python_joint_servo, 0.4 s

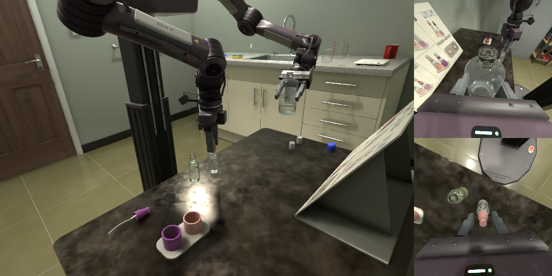R joints 43 40 -87 95 -61 -37 -64, 340 -145 100, 0 0 -100, -31 95 0, 40. L joints 28 33 -30 52 -81 16 -15, 472 154 196, 0 -88 -47, -100 1 -1, 63. Torso joints 930. Base. Camera 727 -697 436, -54 73 -42, 82 57 -6
right.servo_j([0.745, 0.690, -1.524, 1.654, -1.059, -0.644, -1.118])
right.gripper.move(0.040)
left.servo_j([0.495, 0.570, -0.523, 0.913, -1.415, 0.281, -0.254])
left.gripper.move(0.063)
torso.move(0.930)
base.move(0.000, 0.000, 0.000)

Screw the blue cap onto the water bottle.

right.servo_j([0.789, 0.729, -1.477, 1.776, -1.201, -0.638, -0.996])
left.servo_j([0.494, 0.570, -0.523, 0.914, -1.415, 0.281, -0.253])
left.gripper.move(0.053)
